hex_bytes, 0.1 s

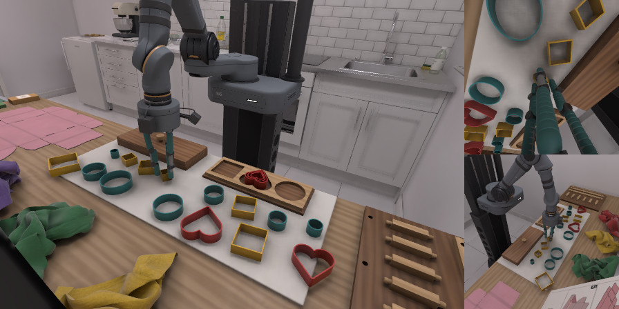R -170 402 591, 1 100 0, -70 1 71, 32. Camera 437, 2 50 86, 100 -4 0

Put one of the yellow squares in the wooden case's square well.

800800800800800800CA0
